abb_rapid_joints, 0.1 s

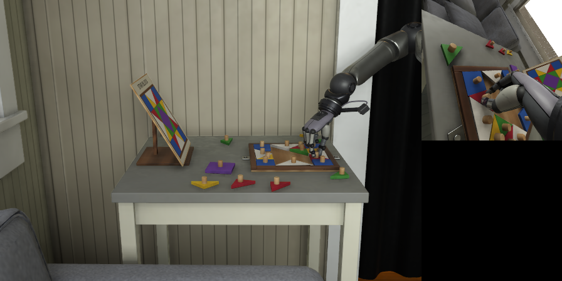R joints 146 62 24 128 -85 -28 9, 426 -135 29, 0 1 -100, 70 71 1, 2, tips 13 29 104, 13 49 105, 6 38 53, -8 36 47. Torso joints 605. Base. Camera 363 1117 406, 27 -93 -27, -96 -27 -2
MoveAbsJ [146.0,61.7,23.7,128.3,-84.7,-28.3,8.8], vmax, fine, tool0;
g_MoveTo 2.3;
Set_thumb [12.8,28.7,104.1];
Set_index [13.2,49.1,105.2];
Set_middle [5.8,38.1,52.9];
Set_ring [-8.2,35.7,47.2];
Set_torso [605.1];
Set_base [0.0,0.0,0.0];

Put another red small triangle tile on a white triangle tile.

MoveAbsJ [146.2,61.8,23.6,128.4,-84.6,-28.5,8.7], vmax, fine, tool0;
g_MoveTo 5.1;
Set_thumb [12.8,25.8,104.2];
Set_index [13.2,51.5,105.4];
Set_middle [5.8,38.1,52.8];
